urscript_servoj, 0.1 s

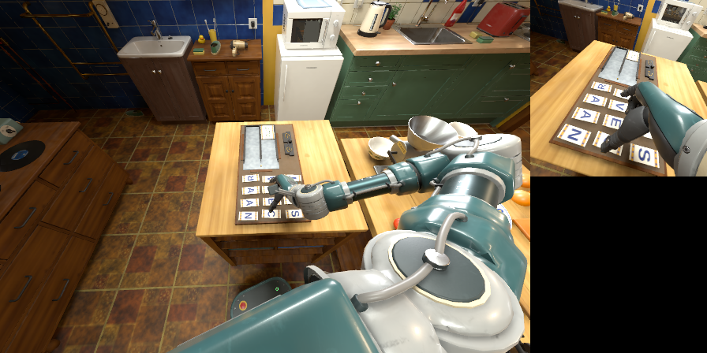R joints 63 74 -109 137 -2 -58 131, 396 -168 111, 20 41 -89, 91 -41 1, 72, tips 15 -12 123, 16 106 124, 6 44 74, -10 40 66, -22 39 60. Torso joints 834. Base. Head -22 56. Camera 118 -32 683, 52 -21 -83, -38 -93 0
servoj([1.0939, 1.2867, -1.9093, 2.3854, -0.0329, -1.0063, 2.2864])
rq_move(64)
set_thumb([0.015, -0.012, 0.123])
set_index([0.016, 0.106, 0.124])
set_middle([0.006, 0.044, 0.074])
set_ring([-0.010, 0.040, 0.066])
set_little([-0.022, 0.039, 0.060])
set_torso([0.834])
set_base([0.000, 0.000, 0.0000])
set_head([-0.3854, 0.9728])

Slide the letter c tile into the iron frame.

servoj([1.0728, 1.2774, -1.9137, 2.3832, -0.0617, -1.0153, 2.3038])
rq_move(83)
set_thumb([0.015, -0.005, 0.124])
set_index([0.016, 0.099, 0.125])
set_middle([0.006, 0.043, 0.075])
set_little([-0.021, 0.039, 0.060])
set_base([0.000, 0.000, -0.0003])
